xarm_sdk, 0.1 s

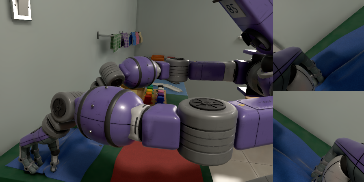R 739 36 43, 3 0 -100, 100 -4 3, 0, tips 15 36 123, 21 47 125, 4 43 123, -13 47 122. L 761 235 16, 1 0 -100, -100 9 -1, 32, tips 14 -14 125, 21 -60 125, 4 -61 126, -13 -54 122. Base. Camera 452 661 385, 14 -95 -29, -99 -16 6
right.set_servo_cartesian([739.0, 36.3, 42.6, 178.2, -0.1, 87.6])
right.set_gripper_position(0)
right.move_thumb(15.4, 36.1, 122.5)
right.move_index(21.1, 47.2, 124.6)
right.move_middle(4.2, 43.4, 123.4)
right.move_ring(-12.9, 47.2, 121.7)
left.set_servo_cartesian([760.8, 235.3, 15.6, -179.3, 0.0, -95.3])
left.set_gripper_position(281)
left.move_thumb(14.5, -13.6, 125.0)
left.move_index(21.3, -59.7, 125.4)
left.move_middle(3.8, -61.2, 125.8)
left.move_ring(-12.7, -54.2, 122.1)
base.move(0.0, 0.0, 0.0)

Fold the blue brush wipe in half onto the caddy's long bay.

right.set_servo_cartesian([739.5, 36.4, 42.3, 178.2, 0.0, 87.6])
right.move_thumb(20.3, 71.7, 103.3)
right.move_index(17.9, 22.6, 110.5)
right.move_middle(5.3, 34.8, 118.0)
right.move_ring(-12.8, 47.1, 121.7)
left.set_servo_cartesian([764.1, 235.2, 13.6, -178.8, 0.2, -95.3])
left.set_gripper_position(114)
left.move_thumb(15.4, -18.9, 124.7)
left.move_index(21.3, -54.7, 125.4)
left.move_middle(3.8, -55.2, 124.8)
left.move_ring(-12.7, -48.2, 121.1)
base.move(0.0, -0.1, 0.0)
